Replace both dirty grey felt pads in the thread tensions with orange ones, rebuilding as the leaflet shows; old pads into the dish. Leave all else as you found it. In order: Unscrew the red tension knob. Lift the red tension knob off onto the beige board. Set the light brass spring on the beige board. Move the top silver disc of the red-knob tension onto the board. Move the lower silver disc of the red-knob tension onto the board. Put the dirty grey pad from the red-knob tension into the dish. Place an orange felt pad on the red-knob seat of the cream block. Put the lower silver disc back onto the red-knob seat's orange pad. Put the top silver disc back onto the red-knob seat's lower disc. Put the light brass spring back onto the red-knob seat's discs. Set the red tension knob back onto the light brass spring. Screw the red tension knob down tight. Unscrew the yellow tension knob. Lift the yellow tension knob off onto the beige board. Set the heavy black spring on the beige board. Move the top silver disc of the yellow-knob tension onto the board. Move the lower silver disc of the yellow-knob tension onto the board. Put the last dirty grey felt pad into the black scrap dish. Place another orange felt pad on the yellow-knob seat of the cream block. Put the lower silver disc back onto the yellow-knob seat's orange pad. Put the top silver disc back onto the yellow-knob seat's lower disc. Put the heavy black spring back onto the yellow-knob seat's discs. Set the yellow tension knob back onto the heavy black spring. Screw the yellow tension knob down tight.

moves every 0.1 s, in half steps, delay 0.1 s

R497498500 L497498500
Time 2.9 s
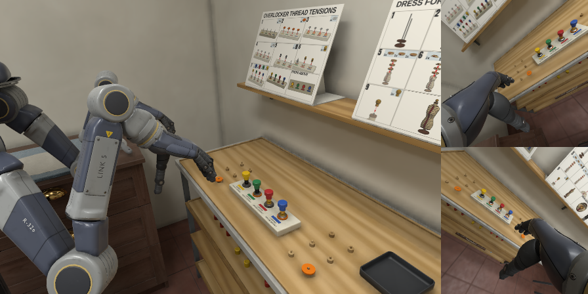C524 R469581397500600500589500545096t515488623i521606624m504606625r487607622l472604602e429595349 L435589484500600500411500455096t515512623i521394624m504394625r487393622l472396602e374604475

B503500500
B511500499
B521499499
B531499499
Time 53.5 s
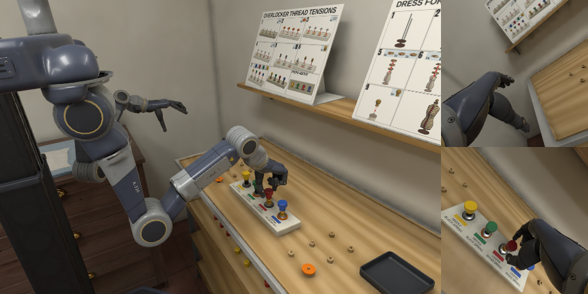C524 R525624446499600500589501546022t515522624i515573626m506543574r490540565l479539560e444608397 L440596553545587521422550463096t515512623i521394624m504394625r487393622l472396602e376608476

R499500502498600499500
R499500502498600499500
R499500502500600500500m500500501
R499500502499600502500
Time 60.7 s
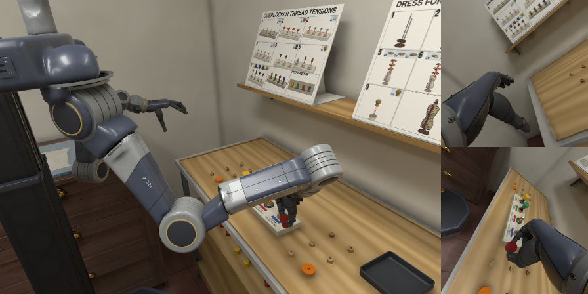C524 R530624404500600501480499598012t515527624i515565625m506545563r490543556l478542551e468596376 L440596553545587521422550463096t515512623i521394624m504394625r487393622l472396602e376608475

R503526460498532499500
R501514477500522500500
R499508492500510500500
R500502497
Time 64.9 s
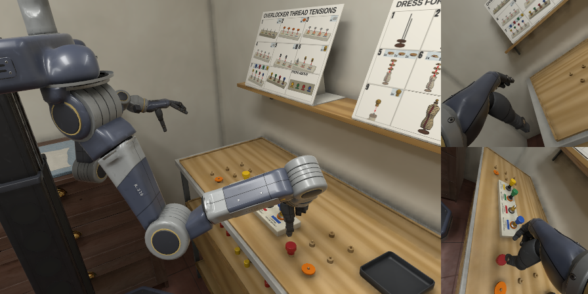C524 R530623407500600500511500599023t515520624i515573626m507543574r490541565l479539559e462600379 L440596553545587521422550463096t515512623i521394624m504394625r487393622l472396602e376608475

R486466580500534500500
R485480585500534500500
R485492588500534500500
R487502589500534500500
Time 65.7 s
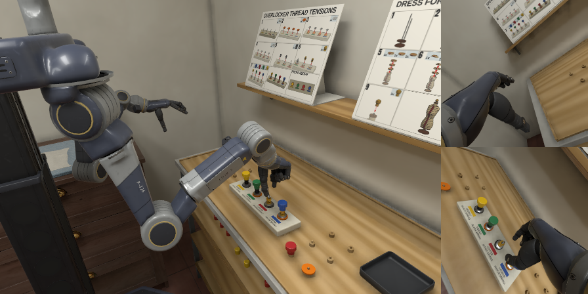C524 R525619443500600500560500580023t515520624i515573626m507543574r490540566l479539559e453605390 L440596553545587521422550463096t515512623i521394624m504394625r487393622l472396602e376608475

R495508515501514498500
R498504506500506500500
R499502502
hold
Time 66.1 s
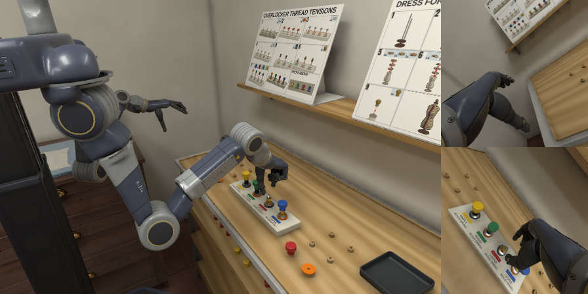C524 R525621447500600500568500574023t515520624i515573626m507543574r490540566l479539559e451606392 L440596553545587521422550463096t515512623i521394624m504394625r487393622l472396602e376608475

hold
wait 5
R500508497500502500500t500501500i500498500
R500518497t500506499i501493499m500500499r500500499l500500499
R498528499t500503500i500496500m499500500r500500501l500500501
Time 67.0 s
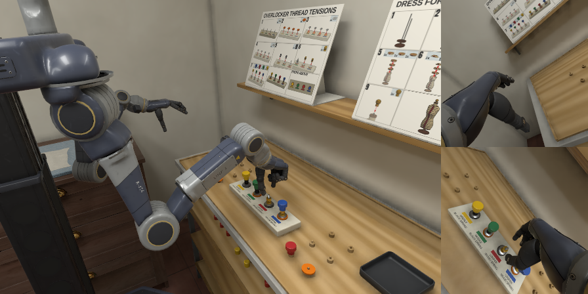C524 R525622447500600500568500573023t515520624i515573626m507543574r490540566l479539559e450606392 L440596553545587521422550463096t515512623i521394624m504394625r487393622l472396602e376608475

R498534499t500504499i500496499r499500500l500499500
R498532499t501509498i501491498m500500498r500500498l500500498
R497524497t500499500i500499500m500501500r500500501l501500500
R497516497t500504500i500495499m500500499r500500499l500501499
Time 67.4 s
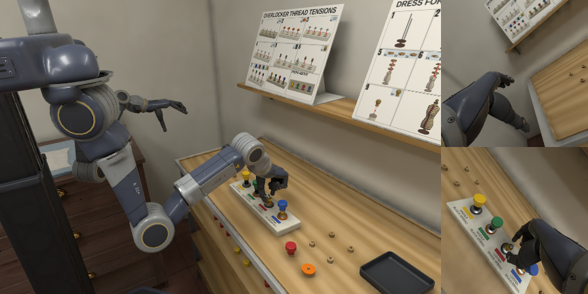C524 R525630447500600500568500573010t516528623i516564624m506543573r490540565l479539558e446607391 L440596553545587521422550463096t515512623i521394624m504394625r487393622l472396602e376608475

R498508499t499496501i499505501m500500502r500500501l500500501
R500502500m500500501
Rr500500501
Rt500499501
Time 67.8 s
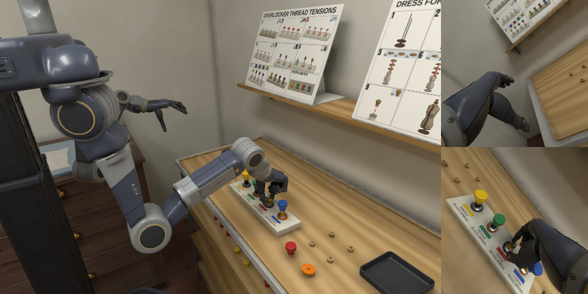C524 R525631446500600500568500573015t515526624i515567625m506543574r490540565l478539559e446607391 L440596553545587521422550463096t515512623i521394624m504394625r487393622l472396602e376608475

hold
Rt500503500i500497500
Rt500506500
Ri500496500
Rt500504500i500496500
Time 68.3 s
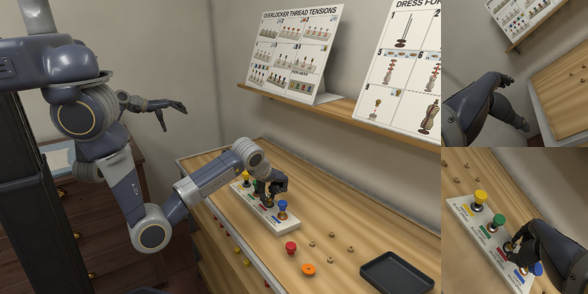C524 R525631447500600500568500573011t515529624i515566625m506544574r490540566l478539559e446607391 L440596553545587521422550463096t515512623i521394624m504394625r487393622l472396602e376608475

Rt500504500i500496500
Rt500504500i500496500
Rt500504500i500496500
Rt499504500i500496500
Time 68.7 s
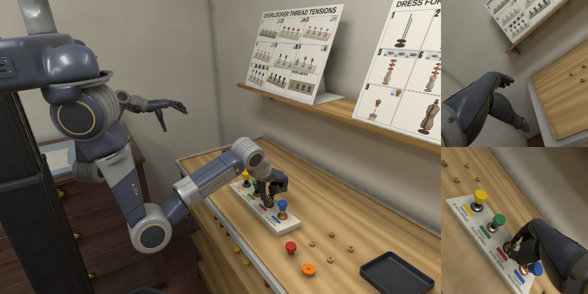C524 R525631447500600500568500573004t515533625i516561625m506544574r490540566l478539559e446607391 L440596553545587521422550463096t515512623i521394624m504394625r487393622l472396602e376608475

Rt500502499i500498499
R497500500t501507498i501493498m500500498r500500498l501500499
Rt502512496i502489496m500500497r500500497l501500497
Ri502489496
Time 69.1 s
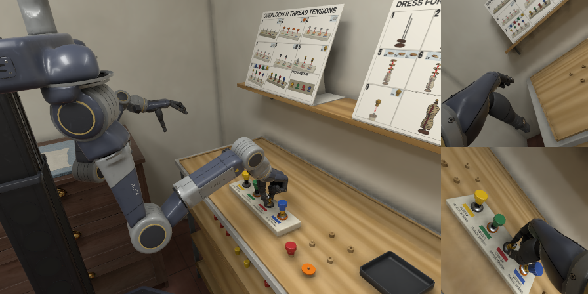C524 R525631447500600500568500573003t515534624i516560625m506544573r490540564l479539558e446607391 L440596553545587521422550463096t515512623i521394624m504394625r487393622l472396602e376608475

Rt501513496i502488496m500500497r500500497
Rm500500497r500500497l501501498
Rm500500497l501501498
Rm500500497r500500497l500500498
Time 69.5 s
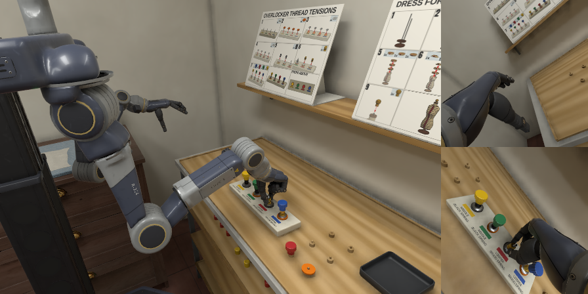C524 R525631447500600500568500573002t515535624i516559625m506544570r490540561l479540555e446607391 L440596553545587521422550463096t515512623i521394624m504394625r487393622l472396602e376608475

R500498500m500500497l500500498
Rm500500497r500501497l500500498
hold
R498498499m500500497l500501498
R498494499
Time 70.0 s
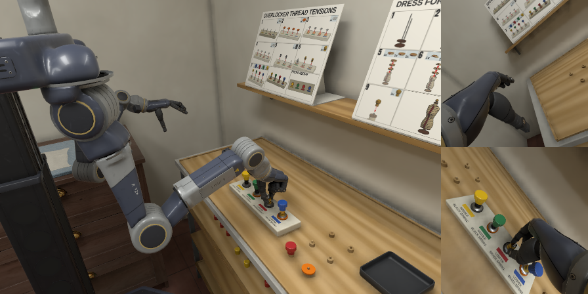C524 R525631447500600500568500573002t515535624i516559625m506544566r490541558l479540553e446607391 L440596553545587521422550463096t515512623i521394624m504394625r487393622l472396602e376608475

R498486499m500501498r499501499
R498478499
R498470499
R498460499m500500499r500501499l500501499
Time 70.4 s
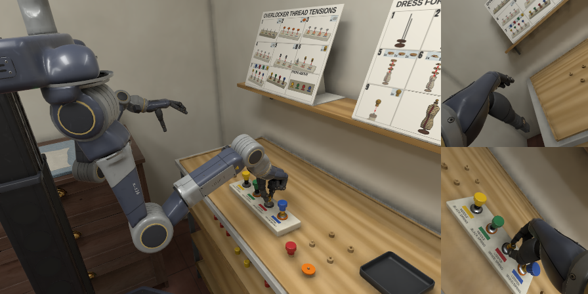C524 R525629447500600500568500573003t515535624i516559625m506545563r490541557l478541551e447607391 L440596553545587521422550463096t515512623i521394624m504394625r487393622l472396602e376608475

R503456497
R517460483
R534468466
R552476452
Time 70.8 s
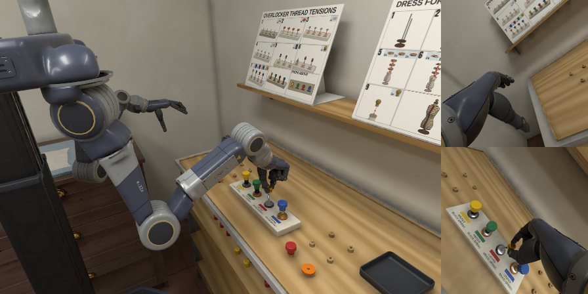C524 R528619444500600500568500573003t515535624i516559625m506545563r490542556l478542551e454605391 L440596553545587521422550463096t515512623i521394624m504394625r487393622l472396602e376608475

R564482441e547480482
R569496438
R568512440
R564524441
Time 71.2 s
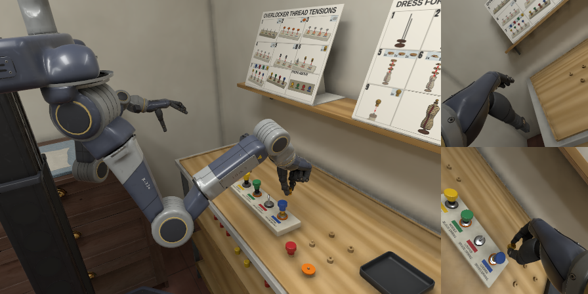C524 R540617433500600500568501573003t515535624i516559625m506545563r490542556l478542551e461602389 L440596553545587521422550463096t515512623i521394624m504394625r487393622l472396602e376608475

R562534443
R562538443
R558538445
R545530457
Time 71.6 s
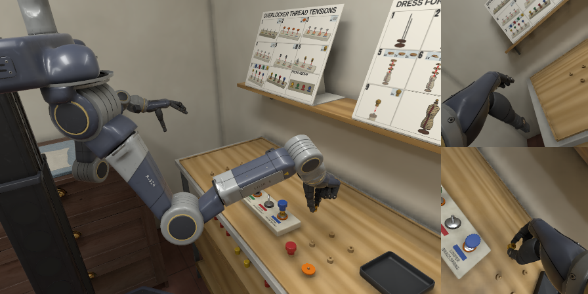C524 R555624421499600500568501573003t515535624i516559625m506545563r490542556l478542551e468598386 L440596553545587521422550463096t515512623i521394624m504394625r487393622l472396602e376608475

R530522471
R516514485
R505506494
R501500498
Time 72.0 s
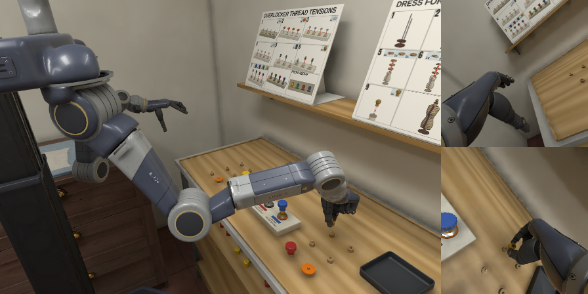C524 R563630414499600500568501573003t515535624i516559625m506545563r490542556l478542551e473594384 L440596553545587521422550463096t515512623i521394624m504394625r487393622l472396602e376608475

R498500499
hold
hold
hold
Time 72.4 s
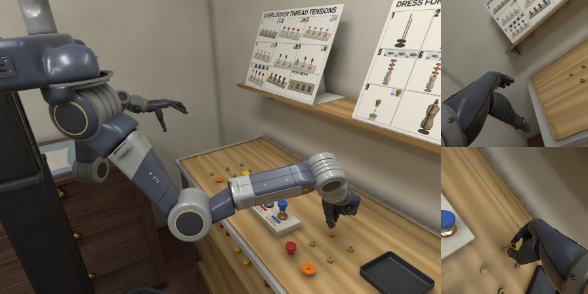C524 R563630413500600500568500573003t515535624i516559625m506545563r490542556l478542551e473594384 L440596553545587521422550463096t515512623i521394624m504394625r487393622l472396602e376608475

Rt503513496r500501500
hold
R497498503
hold
hold
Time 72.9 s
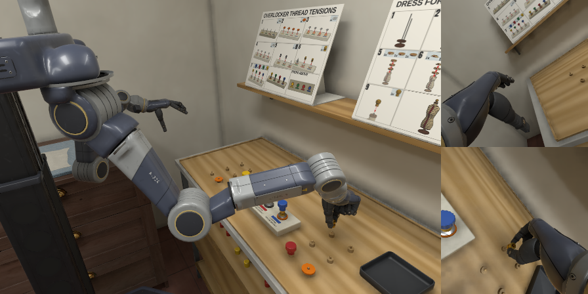C524 R563630414500600500568500573003t517535624i516559625m506545563r490543556l478542551e473594384 L440596553545587521422550463096t515512623i521394624m504394625r487393622l472396602e376608475

hold
hold
R498498499t500513496
hold
hold
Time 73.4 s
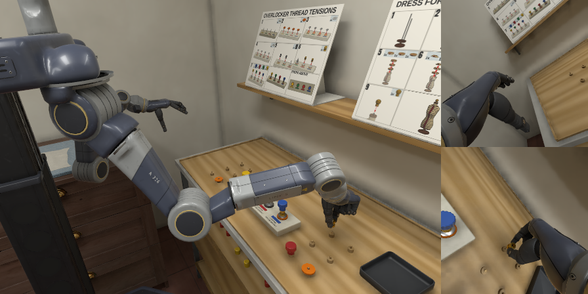C524 R563630414500600500568500573002t516535624i516559625m506545563r490543556l478542551e473594384 L440596553545587521422550463096t515512623i521394624m504394625r487393622l472396602e376608475

hold
R500514500
R500530500
R498530499
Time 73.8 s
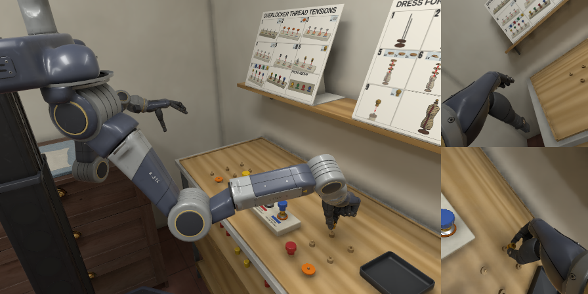C524 R563633413500600500568500573002t516535624i516560625m506545563r490543556l478542551e473594384 L440596553545587521422550463096t515512623i521394624m504394625r487393622l472396602e376608475

R498520499
R498510499
R497506500
hold
